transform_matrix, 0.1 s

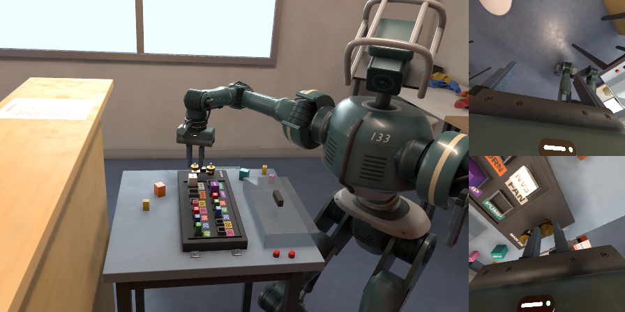R 322 -424 66, 0 0 -100, 64 -77 0, 24. L 392 408 261, 0 0 -100, 0 -100 0, 110. Base. Camera 1020 497 620, -62 -66 -41, -75 66 6
right matrix: 0.771 0.637 0.000 0.322 0.637 -0.771 0.001 -0.424 0.001 -0.001 -1.000 0.066; gripper: 0.024
left matrix: 1.000 0.000 0.000 0.392 0.000 -1.000 0.000 0.408 0.000 0.000 -1.000 0.261; gripper: 0.110
base: 0.000 0.000 0.000

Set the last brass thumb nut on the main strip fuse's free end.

right matrix: 0.878 0.478 0.000 0.322 0.478 -0.878 0.001 -0.424 0.001 -0.001 -1.000 0.065; gripper: 0.000
